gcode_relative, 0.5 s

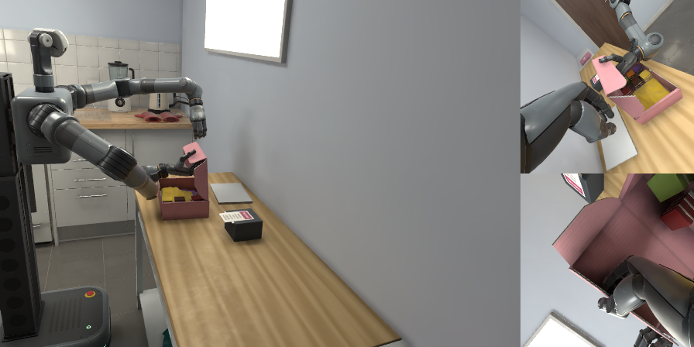R 592 -151 1040, 61 -3 80, 79 -5 -61, 11, tips 17 31 123, 25 59 124, 6 59 123, -13 57 121. L 647 90 1066, 11 -1 -99, 5 100 0, 8, tips 17 -34 123, 25 -59 125, 6 -59 124, -14 -60 121. Base. Camera 254 -1598 1478, 38 87 -32, 92 -37 9

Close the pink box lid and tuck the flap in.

T1 G91 G1 X0.0 Y0.0 Z0.0 A0.0 B0.0 C0.0 S5.9
T1 M100 (thumb) 0.0 2.9 0.1
T1 M100 (index) 0.2 -1.4 0.3
T2 G91 G1 X0.0 Y0.0 Z0.0 A0.0 B0.0 C0.0 S8.5
T2 M100 (index) -0.1 -0.9 0.0
